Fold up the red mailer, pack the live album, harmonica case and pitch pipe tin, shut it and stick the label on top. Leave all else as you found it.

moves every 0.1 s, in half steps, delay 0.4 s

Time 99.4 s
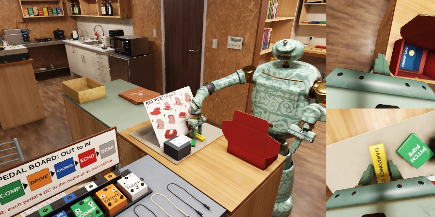C525 R550699570508599490423500436043e578642640 L657673487463591481436489576000e746631475

hold
R502498500500500500494
hold
R500498502
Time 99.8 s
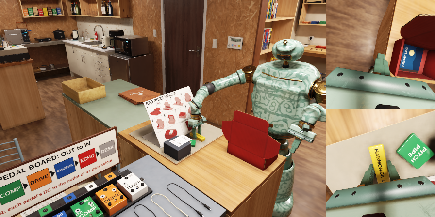C525 R550699570508599491423500436035e578642640 L657673487463591481436489576000e746631475

hold
R504484501
R512456502
R529434504
R550424506
R568430507
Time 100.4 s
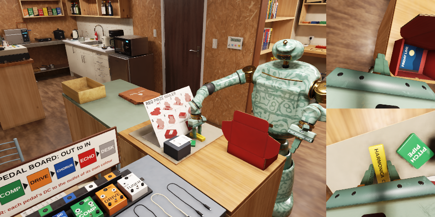C525 R550699570508599491423500436035e578642640 L657673487463591481436489576000e746631475

R586442509
R599458509
R607472509
R607482499
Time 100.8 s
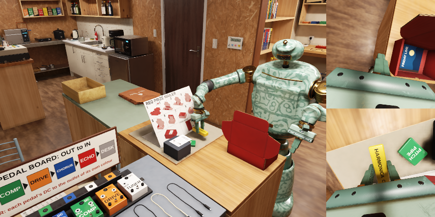C525 R556688570507599490423499436035e576637644 L657673487463591481436489576000e746631475

R602488482502498498500
R595490459
R587494438
R583496426
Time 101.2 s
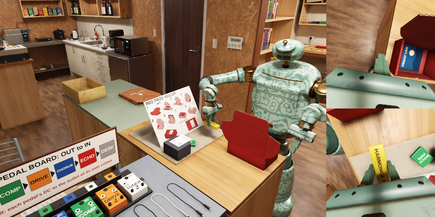C525 R578678572507599490423499436035e575631649 L657673487463591481436489576000e746631475

R581496420
R579496421e525502403
R578498419
R576504419
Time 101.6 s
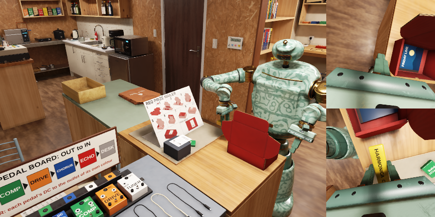C525 R597677562508599491424500435035e576629634 L657673487463591481436490576000e746631475

R572508418
R565518425
R553532439
R538550458
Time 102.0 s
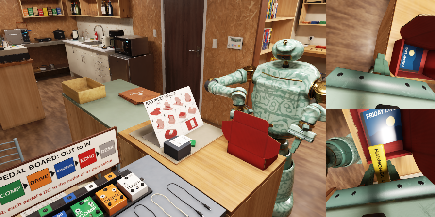C525 R613676545508599491424500435035e582629613 L657673487463591481436490576000e746631475

R520564475
R510566488
R503560495
R502546500
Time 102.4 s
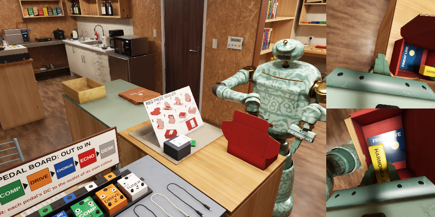C525 R625682530507599491424500435035e591633600 L657673487463591481436490576000e746631475

R500536500
R500522500
R500510502
hold
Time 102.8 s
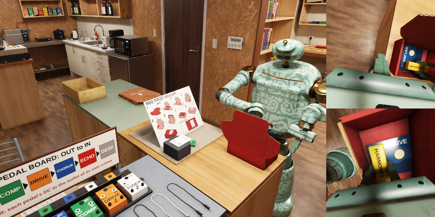C525 R627695528508599491424500435035e595641599 L657673487463591481436489576000e746631475

hold
hold
R500500500500500500511
hold
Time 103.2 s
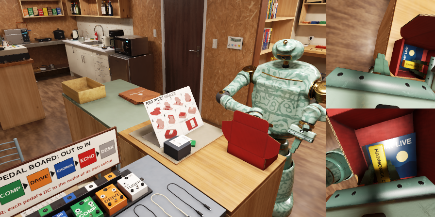C525 R628699528508599491424500435035e595643599 L657673487463591481436489576000e746631475

hold
R500498502
R500478502
R500442502e491472495
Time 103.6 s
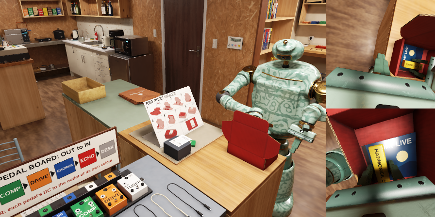C525 R627699528508599491424500435046e595643599 L657673487463591481436489576000e746631475

R493420509
R481422523
R461436547
R439456572
R421474589502502500500
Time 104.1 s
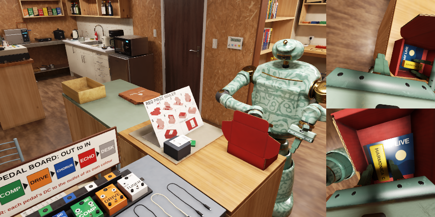C525 R628691528508599490424499435046e593638599 L657673487463591481436489576000e746631475

R412482597500506500500
R406486596500510498500
R404486594500514498500e468498618
R400486587498518498500
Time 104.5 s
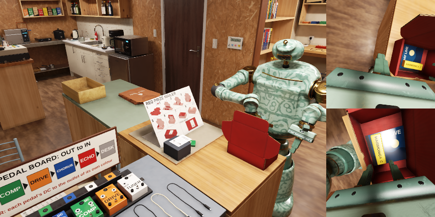C525 R618680539507599490424499435046e583631613 L657673487463591481436489576000e746631475

R399486579496522499500
R391488554496530499500
R384492520494538499500
R378494487491548497500
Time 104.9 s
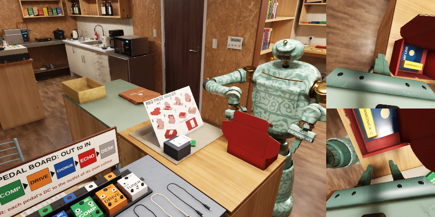C525 R598676558507599488419499442046e575630637 L657673487463591481436489576000e746631475

R375494465489554498500
R373496455489556498500
R375500453489554498500
R379508454490548500500
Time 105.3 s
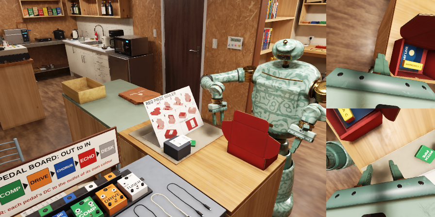C525 R578674567506598483409498459046e575629648 L657673487463591481436489576000e746631475

R386520455492540501500
R414520467494528501500
R459512484
hold
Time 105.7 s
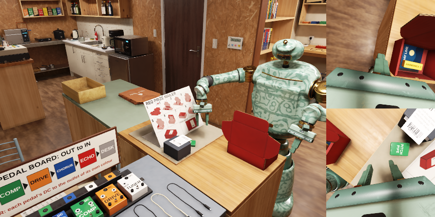C525 R549674559500597474400500501046e575629638 L657673487463591481436490576000e746631475

hold
hold
hold
hold
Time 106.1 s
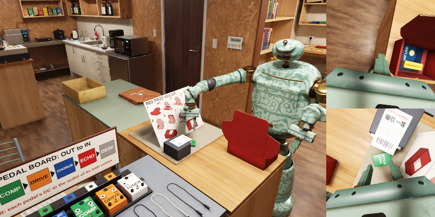C525 R535677554496596471401501516046e577630630 L656673487463591481436489576000e746631475

R502500498
hold
hold
hold
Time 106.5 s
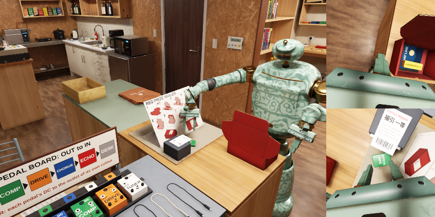C525 R535677553495596471401500516046e577630630 L657673487463591481436489576000e746631475

R502520502500502500540
R504540501500502500540
R504552501500500500540
R502550500500500500520
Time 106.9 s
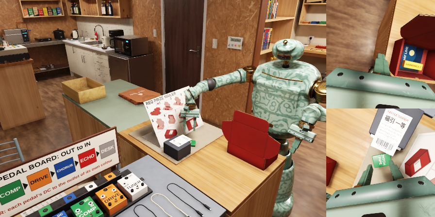C525 R535677553495596471401500516046e577630629 L657673487463591481436489576000e746631475

R502552502
R500552502
R500554502
R500550500
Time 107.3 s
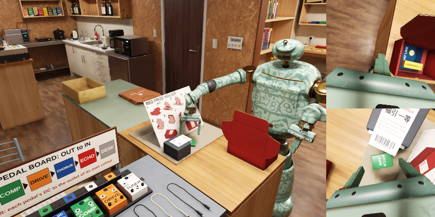C525 R535685553495596471401500517105e577633630 L657673487463591481436489576000e746631475

R500532500
hold
hold
hold
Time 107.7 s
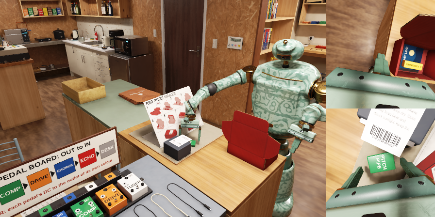C525 R535697553495596472401500517106e579639628 L657673487463591481436489576000e746631475

hold
hold
R500498502
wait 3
R500498500500502500494
hold
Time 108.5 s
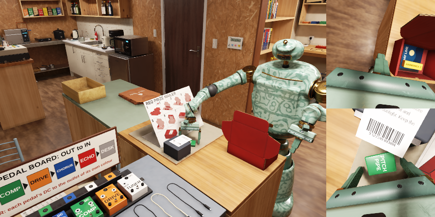C525 R535699553495596471401500517106e580641628 L657673487463591481436489576000e746631475

R500498500500500500494
hold
R500500502500500500494
hold
R502498502500500500494
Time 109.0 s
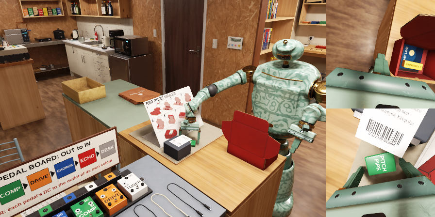C525 R535699553495596472402500518094e580641628 L657673487463591481436489576000e746631475

R502498500
R500498500498500500494
hold
R500500502500500500494
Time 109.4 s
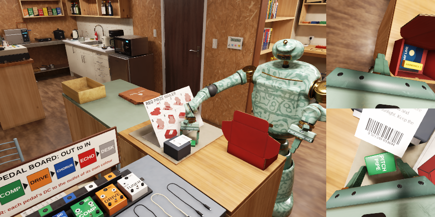C525 R535699553495596472402500518082e580641628 L657673487463591481436489576000e746631475

hold
R502500500500500500494
hold
hold
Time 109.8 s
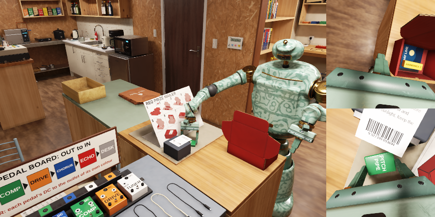C525 R535699553495596471402500518079e580641628 L657673487463591481436489576000e746631475

hold
R500482502
R500454502
R500424500
R504408501
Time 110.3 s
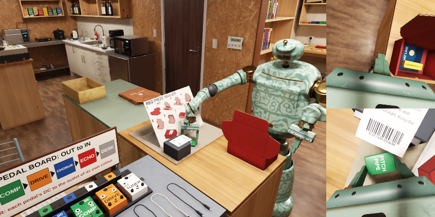C525 R535699553495596471402500518079e580641628 L657673487463591481436489576000e746631475

R515406506500502500500
R532416511502506500500
R553434518502512500500e487466547
R577456524500520498500
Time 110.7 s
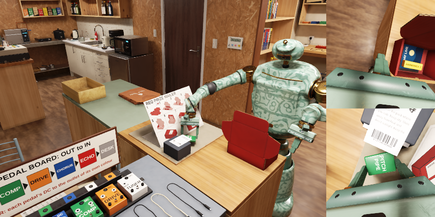C525 R535686553495595471402500518079e578635630 L657673487463591481436489576000e746631475

R588478531500526498500
R592494532502532498500
R590502530502536498500
R592504530502538498500
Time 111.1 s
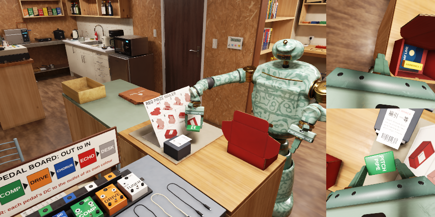C525 R545672557491595471404499527079e575629640 L657673487463591481436489576000e746631475

R591504526502536498500
R590506520502534498500
R587508502502530498500
R585510476500524498500
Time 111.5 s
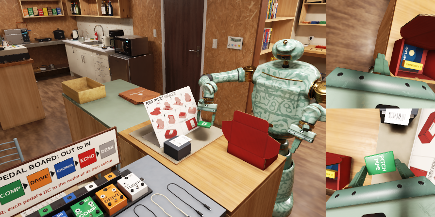C525 R564671563484595474413499550079e574626648 L657673487463591481436489576000e746631475

R586510452500518498500
R583510436500514500500
R582512430500512500500
R580512427500512500500
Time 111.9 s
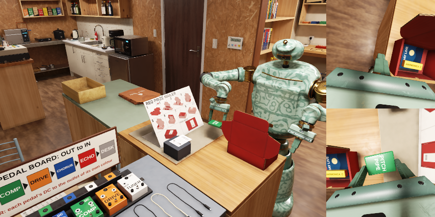C525 R580672564480596478425500566079e574624647 L657673487463591481436490576000e746631475

R575510423500510498500
R568510416
R559510412498502500500e548512405
R555510410e553518413
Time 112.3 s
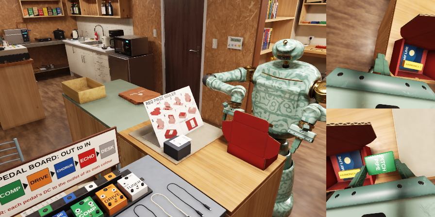C525 R597675550478596480432499574079e576622628 L657673487463591481436490576000e746631475

R548518420
R538532435
R525550455
R512564476
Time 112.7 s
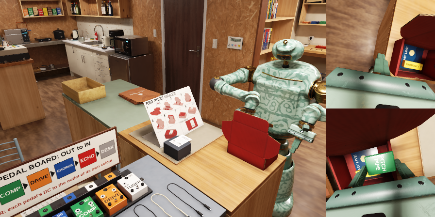C525 R611678530477596482436499576079e588623602 L657673487463591481436490576000e746631475

R506566489
R504558497500500498500
R502544500
R500534502
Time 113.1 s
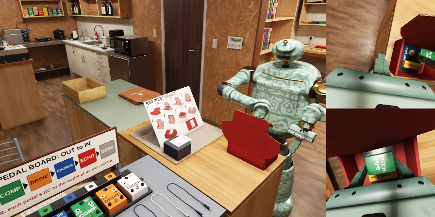C525 R617686520477596481435499576079e595627594 L657673487463591481436490576000e746631475

R498522500
hold
hold
hold
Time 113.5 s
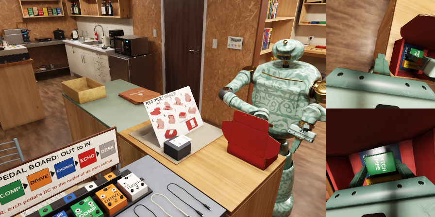C525 R618698519478596481435500576079e598636593 L657673487463591481436489576000e746631475

hold
R500500502500500500517
hold
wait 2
R502494500
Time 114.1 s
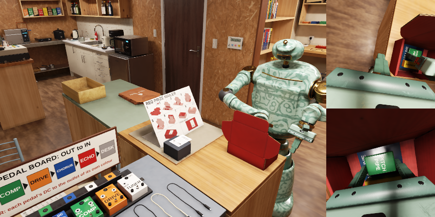C525 R618699519477596481435500576081e598637593 L657673487463591481436489576000e746631475

R502464500
R501430504
R495416521500502498500 L496500503498500500500
R490422540499506494500 L491500506496500501500
R480436564498512488500 L483500511494500501500
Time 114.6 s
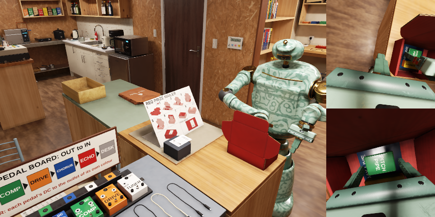C525 R618698519478596481435500576096e598635593 L657673487463591481436489576000e746631475

R472450581497520480500 L481500511494500503500
R463464585495530470500 L481502511494500503500
R456476580494538464500 L483502511494500501500
R451486577493542459500 L485502510496500501500
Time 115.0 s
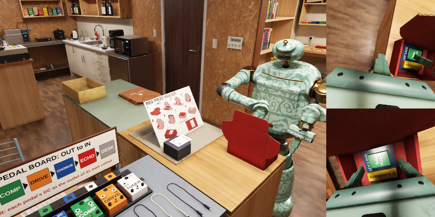C525 R617682525480596481438503578096e590625600 L655673487463590480436491576000e743632475

R449492573491544457500 L485500508496500501500
R447490573491546455500 L485500508496500501500
R448490571491546455500e485528624 L485500508494500501500
R447490565491546455500 L487502508
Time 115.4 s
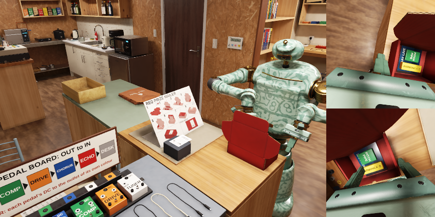C525 R609675541496598479458518589096e578624621 L651674490462589476436493576000e739635474

R448490553491544457500 L487502508496500501500
R450488530491544457500 L487502508496500501500
R454488505491544457500 L487502508494500503500
R457490485491542457500 L489502508
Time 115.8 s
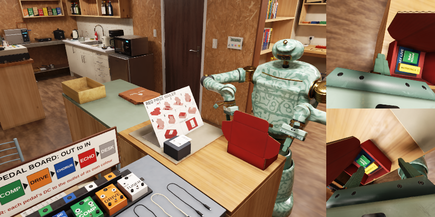C525 R598673556519593469498532595096e575629647 L648674491461588473436495577000e734637474

R457488470491542457500 L489502508496500501500
R456488466491544457500 L487500508496500501500
R454488467491544459500 L487500508496498501500
R454490467489542459500 L489500508496500501500
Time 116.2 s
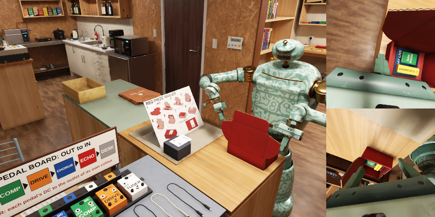C525 R588671561534582454538533587096e576632658 L645675493460587471436496577000e730639474

R454488467489542459500 L489500508496500501500
R454488467489544459500 L487502508496500501500
R455488469492542461500 L489502506496500501500
R471492480494526475500 L495500505
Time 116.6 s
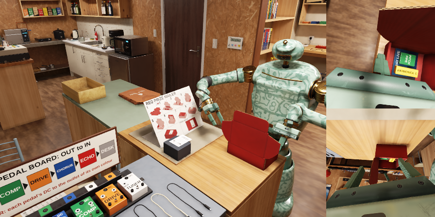C525 R578669554540567437571521567096e577636658 L643675495460586468435498576000e726640474

L498498502
hold
hold
hold
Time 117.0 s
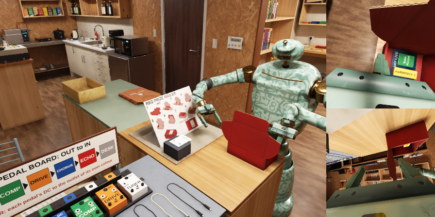C525 R569667548536551422590501543096e578639657 L640676496460585466436500576000e722641475

hold
L502500500
R502500502
L502500500
R502500500
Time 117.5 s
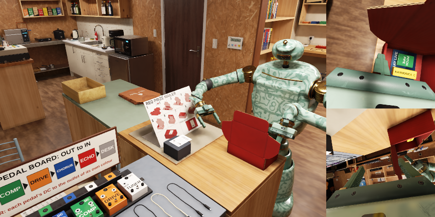C525 R568666547536550421591500541096e578640657 L640676496460585466436500576000e722641475

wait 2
R493504481500498500470 L495506507500500500534
R484510460500496500500 L488516514
R484512450500494500500 L486526516500498500500
R493510455 L488532512
R506508463500498500500 L495540509
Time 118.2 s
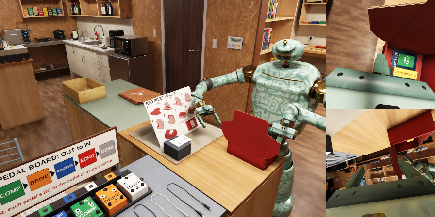C525 R568667546536550421591500542091e578640655 L640676496460585466436500576012e722642475

R515506469500498500500 L499548506
R520504471500498502500 L500554502
R520504475500498502500 L500552502
R516502483 L502534502
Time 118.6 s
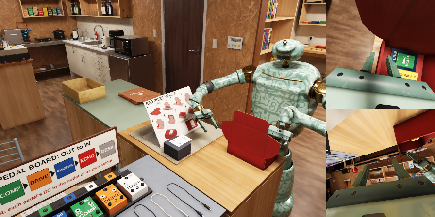C525 R566669537539550423589500545066e578641644 L638683499460585465435500576034e719646477

hold
hold
R500500502
hold
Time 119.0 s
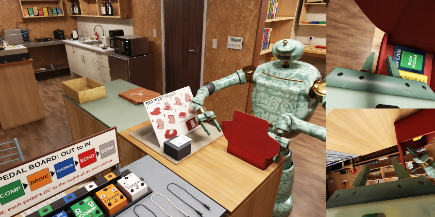C525 R570670531540550423589500546066e578642640 L637693499460585465435500576034e720651478

hold
L500498500500500500466
hold
hold
hold
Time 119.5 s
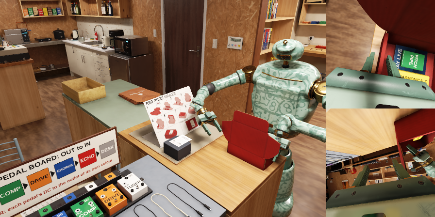C525 R570671531540550423589500546066e578642639 L638693499460585465435500576034e721651479

L500502500
L500506500
R511498508500498500500 L500508500
R531500519500496500500
R549500527500494500500
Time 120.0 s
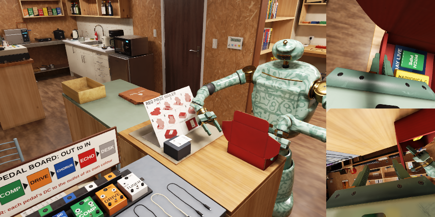C525 R570671531540550423589500546066e578642639 L637693499460585466435500576009e721651479

R557500525500492500500
R557496517500488500500
R560494507500484498500
R562490492500482498500
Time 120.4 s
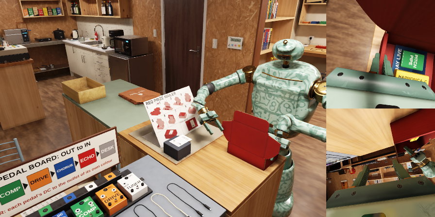C525 R576671535541550424588501548066e578643644 L637693499460585465435500576009e721651479

R557484479500482498500
R547478466500484498500 L502508500
R534472458500486498500
R521470452500490500500
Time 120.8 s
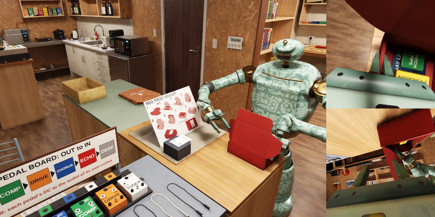C525 R587670537549550429582501557065e578643646 L637693499459585467436499577009e722651479

R512468449
R505474457500498500500
hold
hold
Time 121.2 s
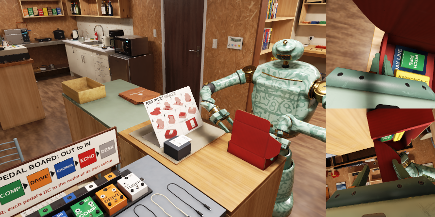C525 R594665529556550434576500565066e578641636 L637693499460585465435500576009e721651479

hold
hold
R500500498
R500500498500502500460
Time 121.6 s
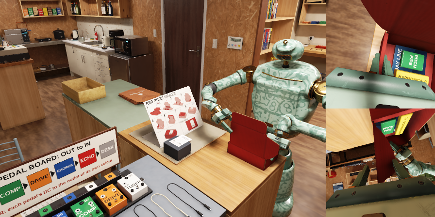C525 R595662524557550435576500566066e579639630 L637693499460585465435500576009e721651479

R502498498502500498460
R504496497503500495460
R504496497505500495490
R504496497505500495490
R504496497505500493490
